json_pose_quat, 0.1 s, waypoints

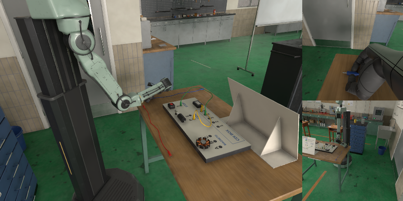R 136 478 -1, -46 -28 -84, -52 85 0, 3, tips 23 39 129, 25 70 131, 7 52 89, -14 48 79. Base. Camera 759 -650 700, -40 78 -48, 90 43 -5
{"arm": {"position": [0.136, 0.478, -0.001], "rotation": [0.271, 0.259, -0.924, 0.075], "gripper": 0.003, "thumb": [0.023, 0.039, 0.129], "index": [0.025, 0.070, 0.131], "middle": [0.007, 0.052, 0.089], "ring": [-0.014, 0.048, 0.079]}, "base": [0.000, 0.000, 0.000]}

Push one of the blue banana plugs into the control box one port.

{"arm": {"position": [0.136, 0.477, -0.003], "rotation": [0.274, 0.258, -0.923, 0.077], "gripper": 0.000, "thumb": [0.022, 0.044, 0.129], "index": [0.025, 0.064, 0.131], "middle": [0.007, 0.052, 0.090], "ring": [-0.014, 0.048, 0.080]}}
